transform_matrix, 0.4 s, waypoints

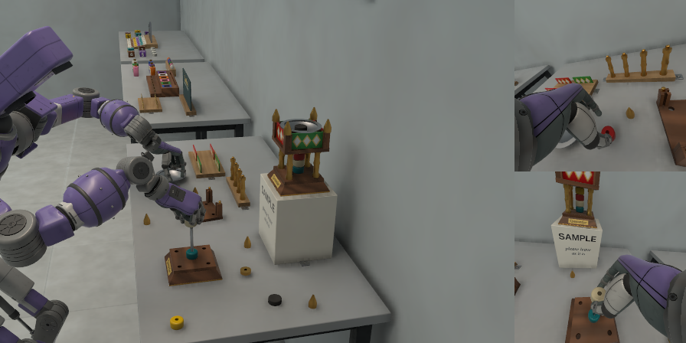R 639 -65 151, 3 41 -91, 100 -5 1, 13, tips 15 28 124, 16 67 125, 6 45 63, -10 43 56. L 483 396 62, 19 -13 -97, -54 -84 0, 25, tips 15 -19 124, 15 -75 125, 6 -43 74, -10 -40 66. Base. Camera 929 -1289 833, -9 91 -40, 99 11 2
right matrix: 0.039 0.999 0.027 0.639 0.911 -0.047 0.410 -0.065 0.411 0.009 -0.912 0.151; gripper: 0.013; thumb: 0.015 0.028 0.124; index: 0.016 0.067 0.125; middle: 0.006 0.045 0.063; ring: -0.010 0.043 0.056
left matrix: 0.818 -0.542 0.191 0.483 -0.528 -0.840 -0.125 0.396 0.228 0.002 -0.974 0.062; gripper: 0.025; thumb: 0.015 -0.019 0.124; index: 0.015 -0.075 0.125; middle: 0.006 -0.043 0.074; ring: -0.010 -0.040 0.066
base: 0.000 0.000 0.000

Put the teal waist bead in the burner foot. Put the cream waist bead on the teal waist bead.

right matrix: 0.039 0.999 0.028 0.639 0.911 -0.047 0.410 -0.065 0.411 0.009 -0.912 0.138; gripper: 0.000; thumb: 0.018 0.046 0.119; index: 0.019 0.048 0.119
left ring: -0.010 -0.041 0.065
